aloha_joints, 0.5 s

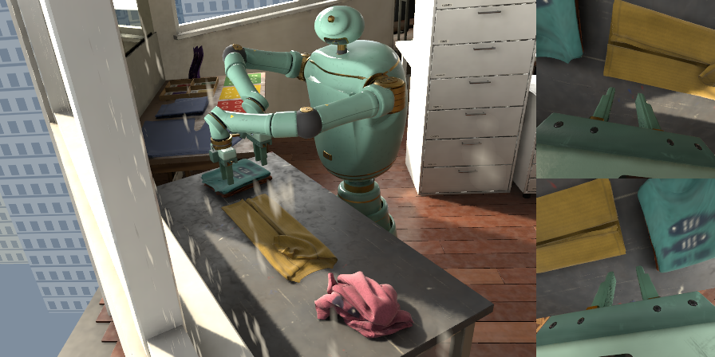R joints 118 13 -115 104 127 -78 106, 426 -24 952, -1 0 -100, 0 -100 0, 37. L joints 96 6 -88 58 123 -110 -93, 586 38 954, -1 1 -100, 0 100 1, 37. Torso joints 301. Base. Camera 1072 1354 1676, -39 -80 -47, -88 47 -8
[1.674, 0.103, -1.544, 1.007, 2.144, -1.921, -1.619, 0.34, 2.056, 0.224, -2.009, 1.816, 2.219, -1.370, 1.850, 0.33, 0.301, 0.000, 0.000, 0.000]

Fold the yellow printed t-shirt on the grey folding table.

[1.574, 0.035, -1.551, 0.929, 2.021, -1.824, -1.673, 0.37, 1.935, 0.160, -2.048, 1.722, 2.105, -1.310, 1.835, 0.36, 0.301, 0.000, 0.000, 0.000]
